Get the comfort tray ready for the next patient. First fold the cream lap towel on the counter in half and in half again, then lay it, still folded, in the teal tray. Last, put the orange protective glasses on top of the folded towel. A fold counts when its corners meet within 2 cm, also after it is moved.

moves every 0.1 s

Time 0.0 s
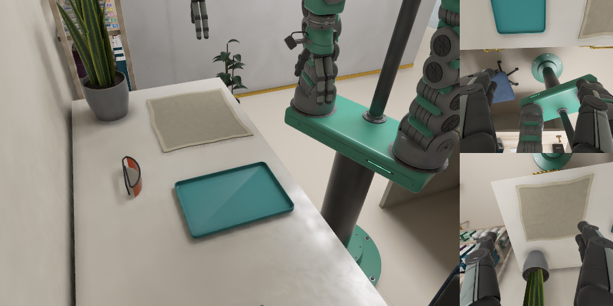C540 R474601536500600500526500403126t500425646i512574647m488574647e537528545 L551605444500600500474500597126t500575645i512426647m488426647e611529461

Lt500499500i500501500m500501500
R499503500500502500500t500506500i500494500m500494500 L497503501500502500500t500494500i500506500m500506500
R498507501500506500500t500512500i500489500m500489500 L491506504500506500500t500488500i500512500m500512500
R496514503500512500500t500511500i500489500m500489500 L483512508500512500500t500488500i500512500m500512500
R494521504500519500500t500510499i500490499m500490499 L474519513500519500500t500490500i500511500m500511500
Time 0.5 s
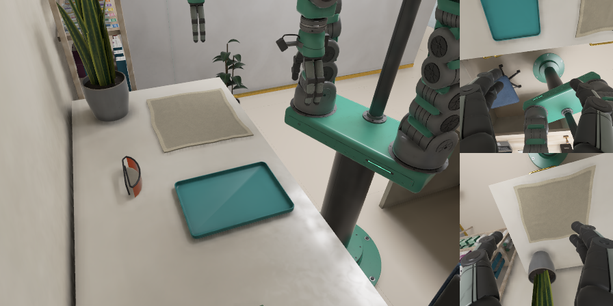C540 R473606536500600500513500401109t500436646i512562647m488562647e536529545 L546609447500600500487500599108t500563646i512438647m488438647e608530461

R492526505500524500500t500507500i500489500m500489500 L468525516500524500500t500493500i500511500m500511500
R491528505499526501500t500506500i500489500m500489500 L465526517500526501500t500495500i500511500m500511500
R492529506499526501500t500505500i500488500m500488500 L464526517500526501500t500495500i500511500m500511500
R493529505500526500500t500506500i500489500m500489500 L463527517500526501500t500494500i500511500m500511500
R491528505500526501500t500507500i500489500m500489500 L463527518500527502500t500493500i500511500m500511500
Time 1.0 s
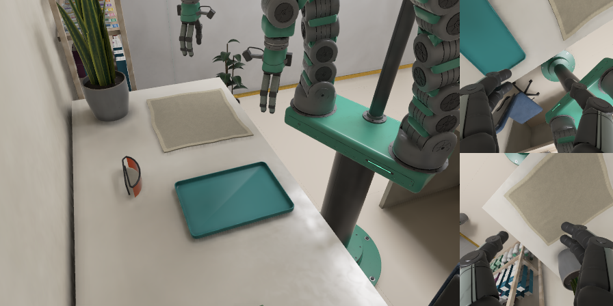C540 R469621539500600500466500406083t500446646i512546647m488546647e530534543 L527623456500600500534500594083t500554646i512454647m488454647e589538463

R492529505499526501500t500508500i500488500m500488500 L464527518500527502500t500492500i500512500m500512500
R492529505499527501500t500509500i500488500m500488500 L465527518499526501500t500491500i500512500m500512500
R492529506500527500500t500509500i500489500m500489500 L464526517499526501500t500491500i500511500m500511500
R490528505500526500500t500509500i500495500m500495500 L463527517500527501500t500491500i500505500m500505500
R491529505500526500500t500509500i500496500m500496500 L463526518500527501500t500491500i500504500m500504500
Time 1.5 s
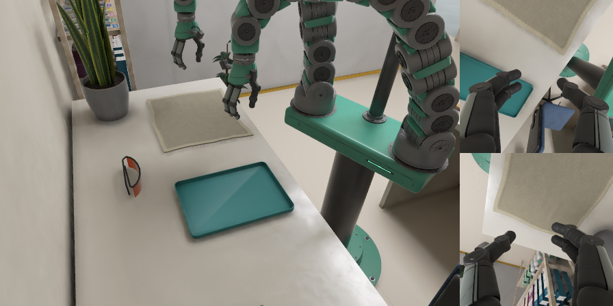C540 R464636542499600499425499433057t500459646i512532647m488532647e523540541 L508637465500600499574501567056t500541646i512468647m488468647e571550467

R492530505500526501500t500511500e487515492 L464528517500526501500t500489500
R492530506500525501500t500502499i500496499m500496499e487515493 L464526517500525502500t500498499i500504499m500504499
R492528505500521501500t500509498i500490498m500490498e486515495 L465526516500522502500t500491498i500509498m500509498
R492526504499515501500t500504500i500499500m500499500e487514498 L468525516500516501500t500496500i500501500m500501500
R493523504499509501500t500508499i500497499m500497499 L471524513500509501500t500492499i500503500m500503500
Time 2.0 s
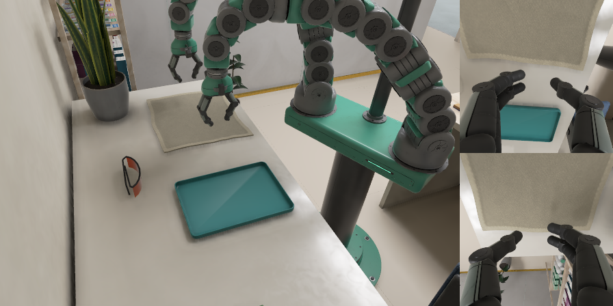C540 R460652544498600499406498466040t500469645i512526646m488526646e516549538 L489652474499600499594501535040t500531645i512474646m488474646e553565473

R495522504t500500501i500504501m500504501 L474522512t500500501i500496501m500496501
R496518503 L480519510t500501500
R497512502 L486512507
R498507501t500499500 L493506503
Ri500501500m500501500 L498503501
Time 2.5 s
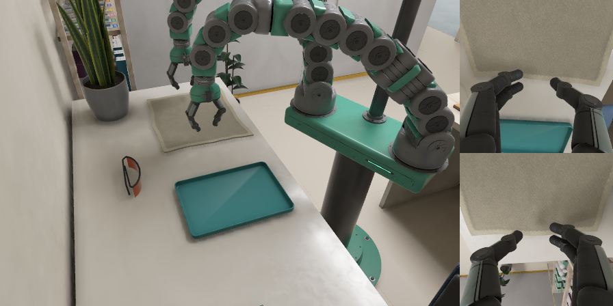C540 R458659546498600499406498467043t500469646i512529647m488529647e511553539 L481659478498600499594502533043t500531645i512471647m488471647e544574476

hold
hold
L500501500
R501503500 L500504499
R501507500 L501507499500501500500
R501512499 L501512499
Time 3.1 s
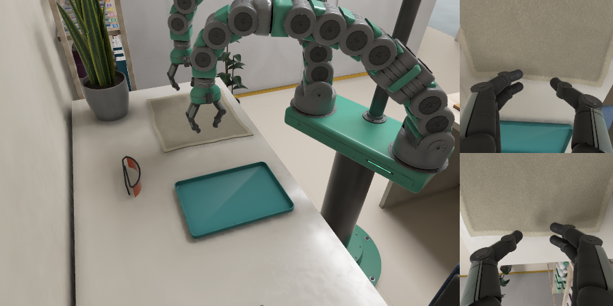C540 R458660546498600499406498467044t500469645i512530647m488530647e511553539 L482660477498600499594502533043t500531645i512471647m488471647e544575475

R501516499 L501516499
R501516499 L501517499
R500514500 L501515500
R501512500 L500512500
R501510500 L500510500
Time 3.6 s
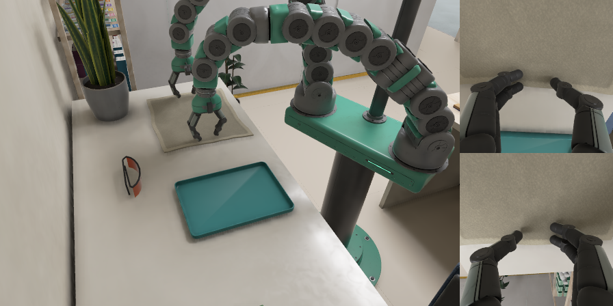C540 R459668545498600499406498467044t500469645i512530647m488530647e508557539 L482668477498600499594502533043t500531645i512471647m488471647e543578475

R500507500 L500507500
R500504500 L500505500
R500502500
Li500499500m500499500
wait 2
R500501500
R500502500 L500503500t500500501
hold
R500502500 Li500498500m500498500
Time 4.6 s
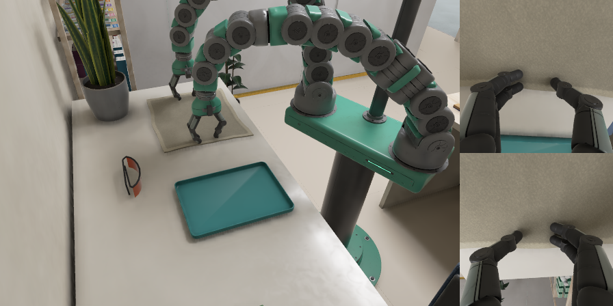C540 R459670545498600499406498467044t500469645i512530647m488530647e507558539 L482670477498600499595502533044t500531646i512470646m488470646e543579475

R500503500 Lt500499500
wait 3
Rt500504500i500495500m500495500 Lt500495500i500504500m500504500
hold
Lt500495500i500504500m500504500
Rt500504500i500495500m500495500 Lt500495500i500504500m500504500
Rt500504500i500495500m500495500 Lt500495500i500504500m500504500
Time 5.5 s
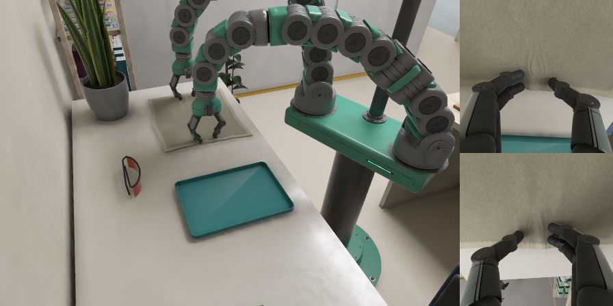C540 R459670545498600499406498467037t500471645i512525647m488525647e507558539 L482670477498600499595502533036t500527645i512474646m488474646e543579475

Rt500504500i500495500m500495500 Lt500495500i500504500m500504500
Rt500504500i500495500m500495500 Lt500495500i500504500m500504500
Rt500504500i500495500m500495500 Lt500495500i500504500m500504500
Rt500504500i500495500m500495500 Lt500495500i500504500m500504500
Rt500504500i500495500m500495500 Lt500495500i500504500m500504500
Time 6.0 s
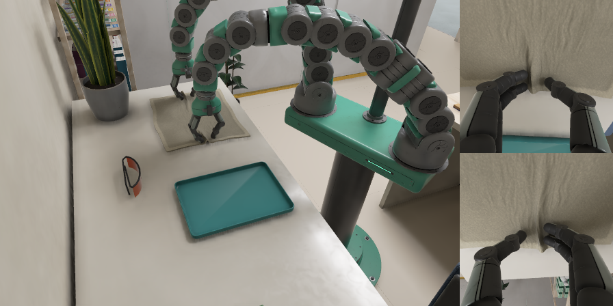C540 R459670545498600499406498467026t500476645i512519647m488519646e507558539 L482670477498600499594502533025t500521645i512479646m488479646e543579475

Rt500504500i500495500m500495500 Lt500495500i500504500m500504500
Rt500504500i500495500m500495500 Lt500495500i500504500m500504500
Rt500504500i500495500m500495500 Lt500495500i500504500m500504500
Rt500504500i500495500m500495500 Lt500495500i500504500m500504500
Rt500504500i500495500m500495500 Lt500496500i500504500m500504500
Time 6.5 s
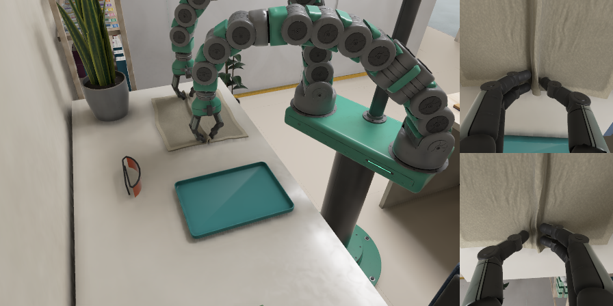C540 R459670545498600499406498467016t500480645i512513647m488512647e507558539 L482670477498600499594502533013t500514645i512484646m488484646e543579475

Rt500504500i500495500m500495500 Lt500496500i500504500m500504500
Rt500504500i500495500m500495500 Lt500496500i500504500m500504500
Rt500504500i500495500m500495500 Lt500496500i500504500m500504500
Rt500504500i500495500m500495500 Lt500496500i500504500m500504500
Rt500504500i500495500m500495500 Lt500496500i500504500m500504500
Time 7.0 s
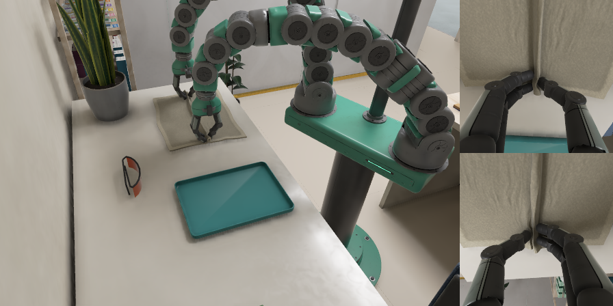C540 R459670545498600499406498467006t500484645i512507647m488506647e507558539 L482670477498600499594502533004t500509645i512488647m488488646e543579475

R500503500t500499500i500494500m500494500 Lt500495500i500505500m500505500
Rt500499500i500494500 Lt500500499i500505500m500505500
Rt500509497i500494497m500493497 L501503500i500506500m500506500
Rt500518493i500488493m500488493 Lt500500499i500507499m500507499
Rt500525488i500484490m500483490 Li500507499m500507499
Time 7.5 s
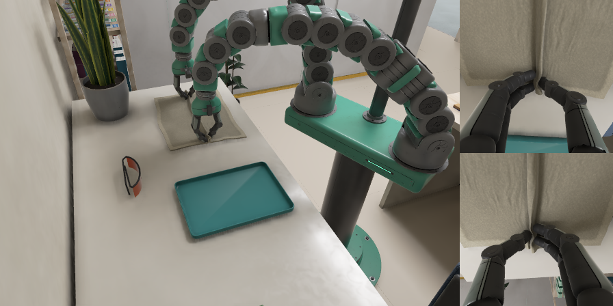C540 R459670545498600499406498467001t500485645i512503646m488503647e507558539 L482670477497600499594503533002t500511646i512491648m488492648e543579475

Rt500523489 Lt500499500i500503499m500507499
Rm500484491 Lt500494497i500506497m500506497
Lt500485493i500513494m500512494
Lt500477488i500519491m500518491
Lt500476488i500519491m500519491
Lt500477488
Lm500518491
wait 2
R500499500500500499500 L501499500500500499500
R500494500 L501494500
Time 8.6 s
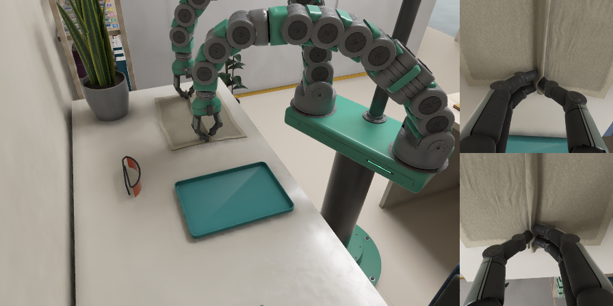C540 R459670545499600499406498467000t500486645i512502646m488502646e507558539 L482670477498600499594502533000t500510645i512494647m488494647e543579475

R498485499501500499500 L500486499501500499500
R497475498 L498476498
R494466496 L495467495
R491459493 L493460493500500501500
R491457491500500499500 L491457491
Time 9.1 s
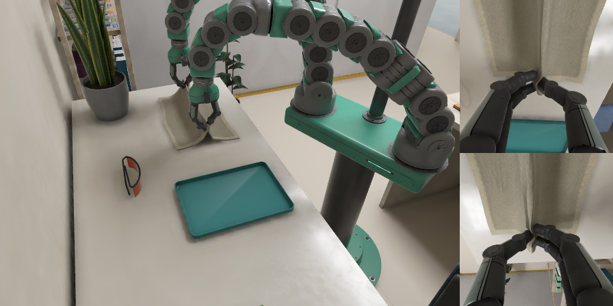C540 R456656543499600500406499467000t500487645i512502646m488502646e511552537 L480656475498600500594502533000t500510645i512494647m488495647e544574474

R490457491 L490456490500500502500
R493460492 L493460491
R498465493 L499464493500500500500
R508479497 L508478497500500498500
R517494501 L517494500500500497500
